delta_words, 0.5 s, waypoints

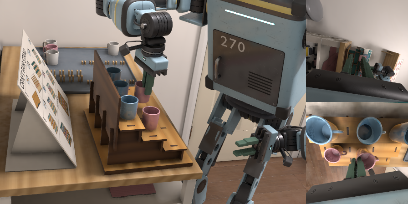R 45 537 1110, -1 100 4, -53 -4 85, 5. L 344 666 1036, -90 -1 -43, 0 -100 1, 24. Base. Camera 724, 5 46 89, 99 -12 0

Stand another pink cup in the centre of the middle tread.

R left 1 down 25 away 1 tipaway 0 close 5 L right 0 tipaway 0
